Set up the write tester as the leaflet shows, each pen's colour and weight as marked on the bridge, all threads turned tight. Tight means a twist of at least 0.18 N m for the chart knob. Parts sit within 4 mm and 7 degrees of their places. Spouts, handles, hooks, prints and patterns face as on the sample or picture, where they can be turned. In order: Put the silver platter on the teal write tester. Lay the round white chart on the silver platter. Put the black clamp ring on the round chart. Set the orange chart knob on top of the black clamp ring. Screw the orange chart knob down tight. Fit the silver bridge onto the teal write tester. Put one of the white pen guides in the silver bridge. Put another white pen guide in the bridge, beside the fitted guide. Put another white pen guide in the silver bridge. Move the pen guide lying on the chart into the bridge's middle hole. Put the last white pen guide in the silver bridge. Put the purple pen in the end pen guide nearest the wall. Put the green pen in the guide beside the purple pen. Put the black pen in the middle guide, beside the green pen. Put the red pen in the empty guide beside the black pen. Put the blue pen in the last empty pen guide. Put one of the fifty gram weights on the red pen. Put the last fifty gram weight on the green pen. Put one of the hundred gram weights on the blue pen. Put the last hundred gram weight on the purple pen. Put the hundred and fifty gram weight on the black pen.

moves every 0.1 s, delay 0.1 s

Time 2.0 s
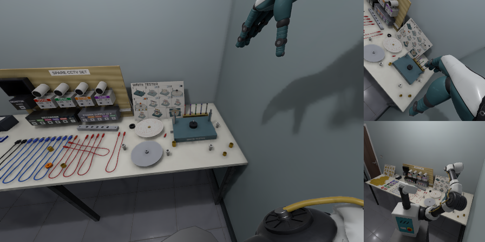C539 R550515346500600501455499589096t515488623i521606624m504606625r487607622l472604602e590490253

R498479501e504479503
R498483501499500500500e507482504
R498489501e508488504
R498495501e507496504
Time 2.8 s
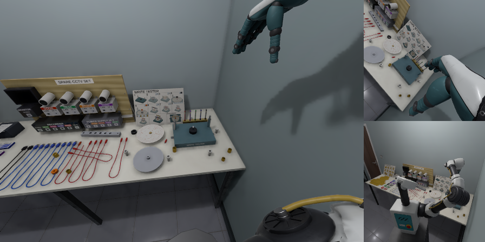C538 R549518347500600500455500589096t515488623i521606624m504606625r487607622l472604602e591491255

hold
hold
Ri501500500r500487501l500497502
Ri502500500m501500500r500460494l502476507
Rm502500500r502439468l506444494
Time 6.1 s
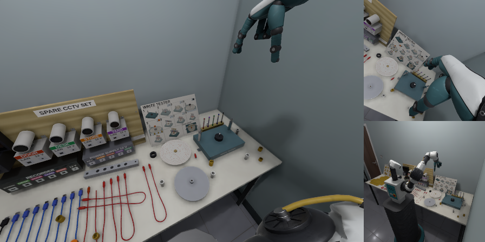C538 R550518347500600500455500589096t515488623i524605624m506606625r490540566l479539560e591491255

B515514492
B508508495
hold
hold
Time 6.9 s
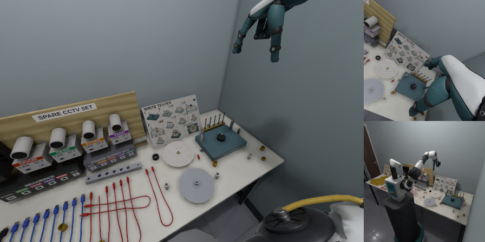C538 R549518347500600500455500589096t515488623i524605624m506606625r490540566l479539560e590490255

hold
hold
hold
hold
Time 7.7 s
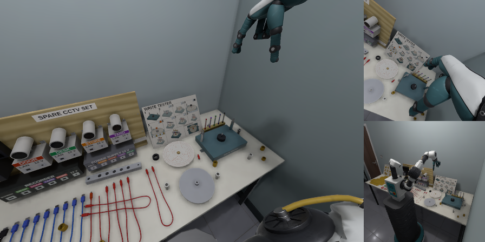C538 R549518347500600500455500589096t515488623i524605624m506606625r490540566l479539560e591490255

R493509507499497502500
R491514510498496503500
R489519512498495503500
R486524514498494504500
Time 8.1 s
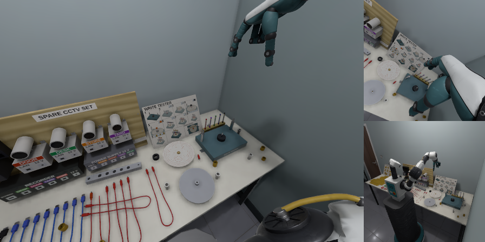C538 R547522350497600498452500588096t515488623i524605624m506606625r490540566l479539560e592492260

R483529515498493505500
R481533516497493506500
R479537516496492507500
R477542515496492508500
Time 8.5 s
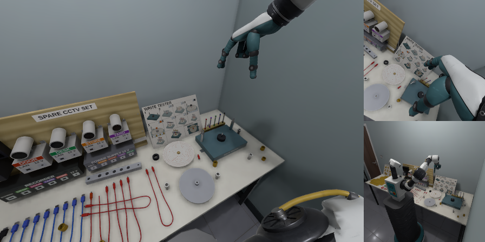C538 R541534355491599494444500583096t515488623i524605624m506606625r490540566l479539560e595497269

R475546514496492510500
R473549512496492511500
R472552509495492512500
R471554505495493513500
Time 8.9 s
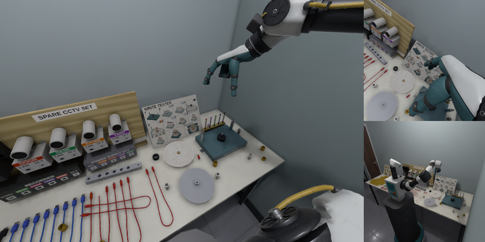C538 R531552360479597486435497576096t515488623i524605624m506606625r490540566l479539560e599506282

R471555502495494514500
R471556499496494514500
R473557495496495514500
R476556491496495512500
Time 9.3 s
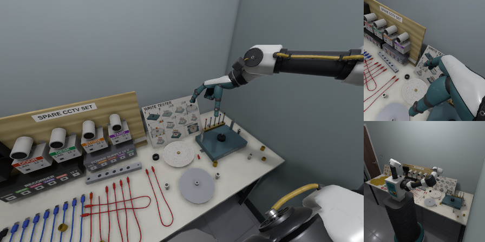C538 R521574360463590477430489571096t515488623i524605624m506606625r490540566l479539560e604523293

R479555488496495510500
R483554486498495507500e510559511
R487552484500495505500e507560506
R490547483502494502500e505557501
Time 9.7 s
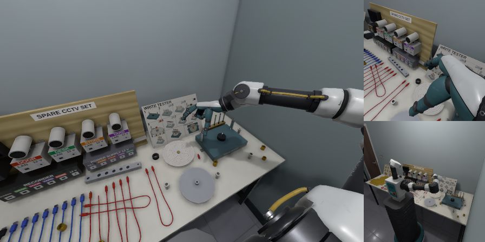C538 R513594355454584471428483567096t515488623i524605624m506606625r490540566l479539560e608545297

R494549483503493498500e504561495
R496552484504493495500
R498546487506494494500
R499542488507496493500
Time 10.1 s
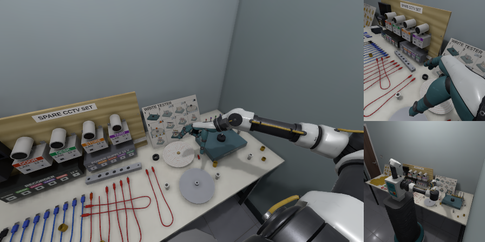C538 R512614349458586470422482559096t515488623i524605624m506606625r490540566l479539560e608570294

R500539490507497492500
R499537491507499491500
R499535492507501491500
R500532492507502491500
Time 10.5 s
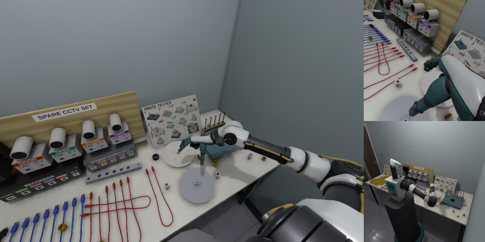C538 R512630346468592477418485555096t515488623i524605624m506606625r490540566l479539560e605590287

R501530494507503492500
R502526495507504492500
R502523494506506492500
R503521494505507492500
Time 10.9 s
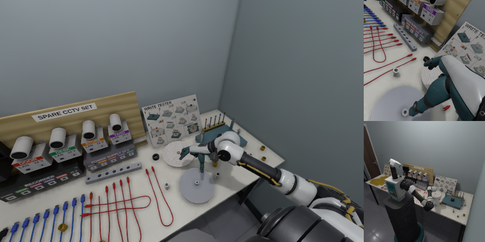C538 R514641344477596486419489558096t515488623i524605624m506606625r490540566l479539560e599606278

R503518494505508492500
R504516495505508492500
R505513494504508493500
R506512495503508493500
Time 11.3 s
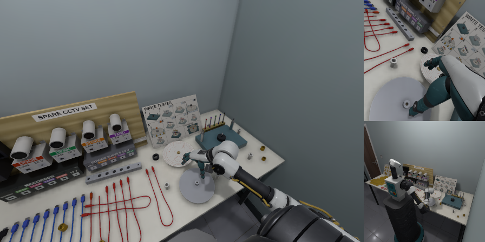C538 R516649342486599495425493566096t515488623i524605624m506606625r490540566l479539560e591617268

R506511494502508493500
R505508494502508494500
R505506494502508495500
R505505495501507495500
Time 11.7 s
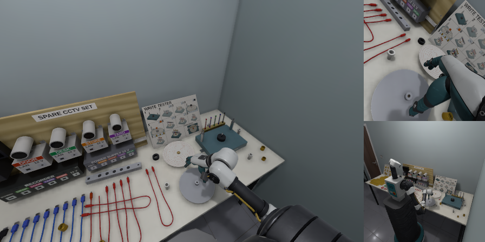C538 R519653340493600498432497573096t515488623i524605624m506606625r490540566l479539560e585623260

R504505495501506496500
R503503496500505496500
R503502496500504497500
R502501498500503498500
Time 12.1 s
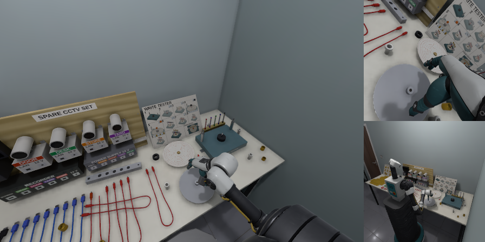C538 R521655338498600499438499578096t515488623i524605624m506606625r490540566l479539560e580626256

R501500498501502499500
hold
hold
hold
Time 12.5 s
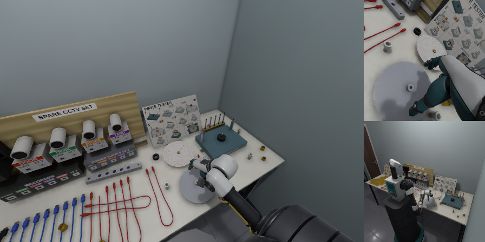C538 R522655338500600500440499580096t515488623i524605624m506606625r490540566l479539560e580627254

hold
hold
R497499500
hold
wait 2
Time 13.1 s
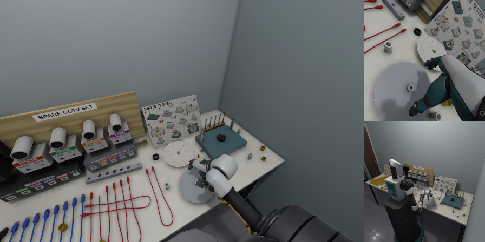C538 R522655338499600500440499580096t515488623i524605624m506606625r490540566l479539560e579627254

R498505500t500506501i500491501m500493500
R498513500499500499500t500512501i500485501m500488500
R499521500t500513501i500486500m500488500
R499523501t500513500i500489500m500488500
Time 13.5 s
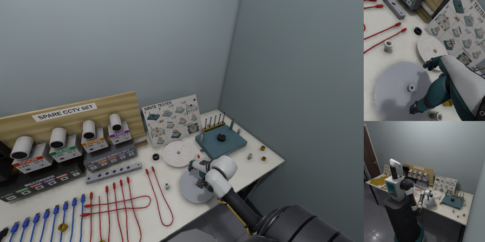C538 R521658338500600500440500580084t515496624i524593626m506598625r490540566l479539560e576629252

R499520500t500512500i500488500m500488500
R499514500500501500500t500513500i500487500m500488500
R499507500t500513500i500488500m500488500
R499503500t500511500i500489500m500488500
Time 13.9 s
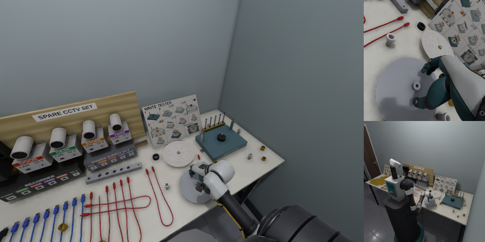C538 R522666338500600499440501580054t515511624i524579625m506583625r490540566l479539560e573630250

Rt500510500i500495500m500489500
Rt500502500i500496500m500495500
Rt500502500m500496500
Rt500499500i500499500m500499500
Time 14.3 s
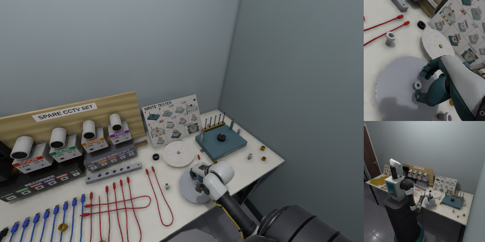C538 R522666338500600499441501580036t515520624i524570625m506572625r490540566l479539560e573630250

R499504500t500506499i500497499m500496499r500500499l500500499
R499511501t500501500i500499500m500499500r500500499l501500500
R500516501t500507499i499496499m500496499l500500499
R499516501t500499500i500501500m501500500r500500501l500500501
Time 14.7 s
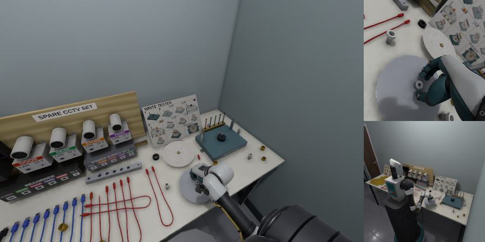C538 R522670338500600499440501580030t515524624i524568625m506569625r490540565l479539559e572631249

R499511500t500500501m500501500
Rt500498501
hold
Rt500502500m500500501
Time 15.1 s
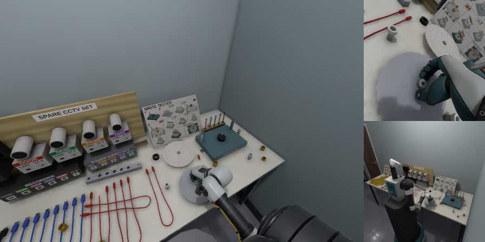C538 R522673338500600499440501580031t515524625i524569625m506570625r490540566l478539560e571631248

Rt500507500i500497501m500496501
Rm500495500
Rt500506499i500496500m500494499
Rt500505500i500494500m500494500
Rt500505500i500494500m500495500
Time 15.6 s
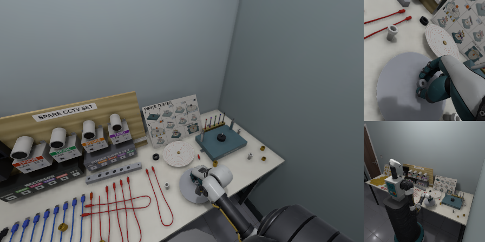C538 R522673338500600499441501580019t515531624i524565626m506563625r490540566l478539560e571631248

Rt500499500i500495500m500495500
Ri500494499m500500499
R499500500t500508498i499497499m500496498r500500499l501500499
Rt501517495i499495498m500494497r500500497l501500497
Rt502520494i498494498m500492497
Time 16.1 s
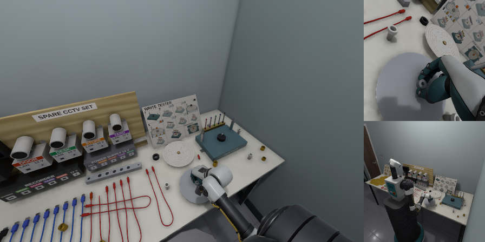C538 R522673338500600499441501580015t515530625i524560626m506561625r490540566l479539560e571631248

Rt502516495i499495498m500494498r500500497l501500497
Ri499494498r500500497l501500497
Rr500500497
Rt501514496r500500497l500500498
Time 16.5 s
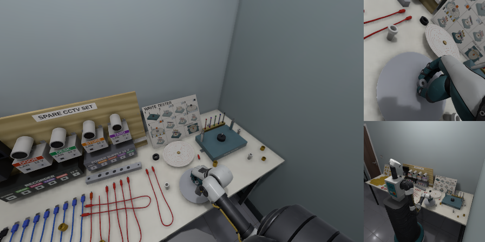C538 R522673338500600499440501580014t515532624i524561625m506561625r490540562l479539556e571631248

Rr500500497l500500498
hold
Rr500501497l500501498
hold
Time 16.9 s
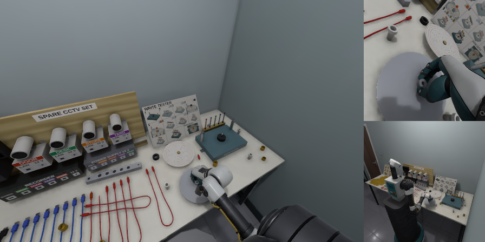C538 R522673338500600499440501580014t515532624i524561625m506561625r490540558l479540553e571631248

hold
R500488501500501499500t502514496r500501499l500501499
R502477505500503499500
R511469519501508500500t502515496m500492497r499501499l500501499
R522471533500513500500t501516495i498492497r499501499
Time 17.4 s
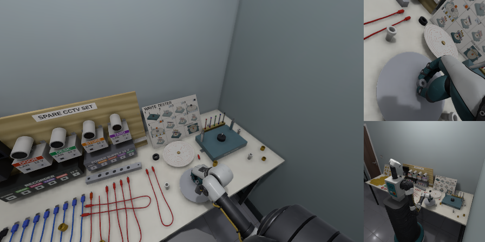C538 R523668339501600499443501582014t516533624i524561625m506562626r490541557l478541552e574630251

R531475543500516500500t501518494i498491497m499491496
R534480547500517500500t501519493i498490497m499490496r500502499
R534484547501517500500
R534485548501517499500
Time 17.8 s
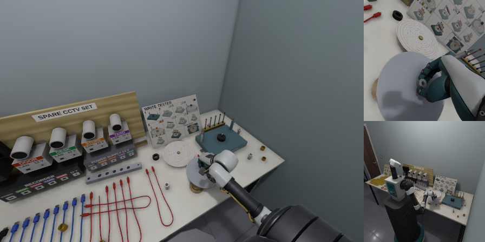C538 R534660355500600499460501592013t515533624i524561626m506561626r490543556l478542551e587621267

R534485547501517499500
R534485547500517499500
R535484546501517500500
R535483547501517500500
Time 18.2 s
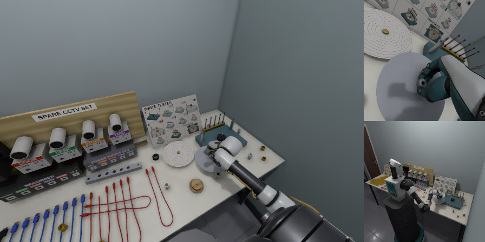C538 R548656373500600499482501598013t516533624i524561626m506561626r490543556l478542551e589615279

R533481547501517499500
R529479547500517499500
R525475547500517499500
R523473548501517499500
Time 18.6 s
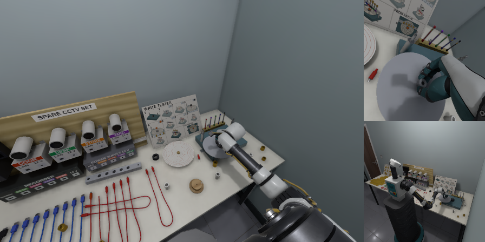C538 R561649391500600499504501600013t516533624i524561626m506561626r490543556l478542551e582613292

R522473550501517499500
R521478549501517499500
R517495541501516499500
R512513530501514499500
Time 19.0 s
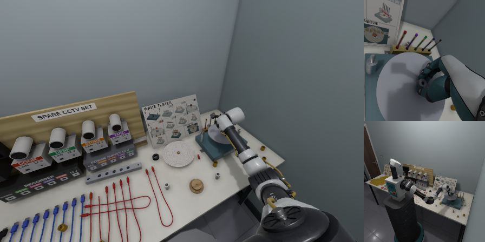C538 R570641410500600499527501596013t516533624i524561626m506561626r490543556l478542551e567608309

R505523516500510499500
R501519506501507499500
R499511500
hold
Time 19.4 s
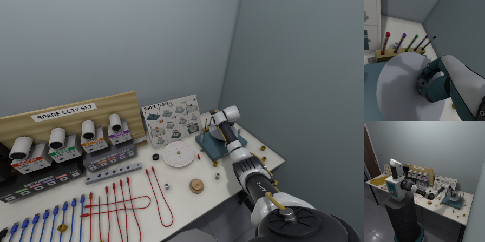C538 R573649416500600499539501592013t516533624i524561626m506561626r490543556l478542551e560608312

R499498498500500500500
hold
hold
Rt500518494m500490495
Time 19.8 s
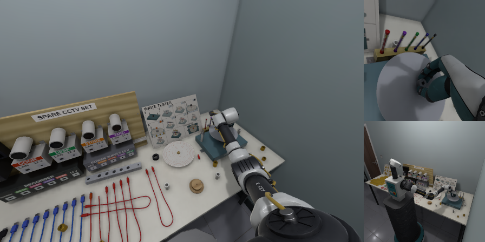C538 R573650416500600499540501592013t516533624i524561626m506561626r490543556l478542551e559608313

hold
hold
hold
hold
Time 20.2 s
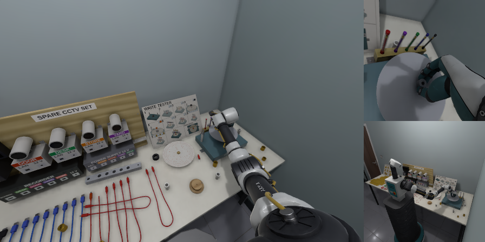C538 R572650416500600499540501592013t515533624i524561626m507561625r490543556l478542551e559608313

R500495497
R500495496
hold
hold
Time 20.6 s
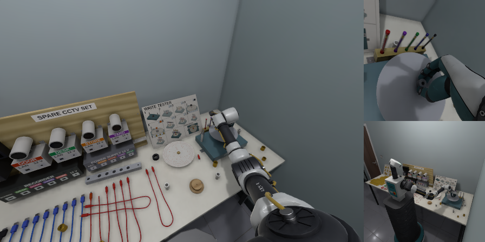C538 R573650416500600499540500592013t515533624i524561626m507561625r490543556l478542551e560608312

hold
R500500500501500500500
R499503500503500500500
R499507499
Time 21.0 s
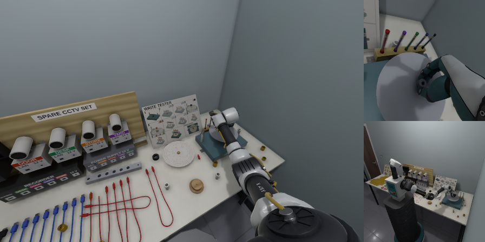C538 R573651416500600500540500592013t515533624i524561626m507561625r490543556l478542551e560608312

R499509498
R500514498
R500518498
R500517498
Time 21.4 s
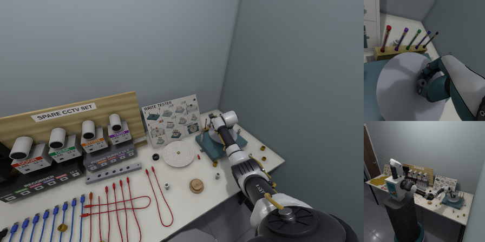C538 R573656416500600502540498592013t515533624i524561626m507561625r490543556l478542551e559609311

R500511498
R500504498
hold
R500497498
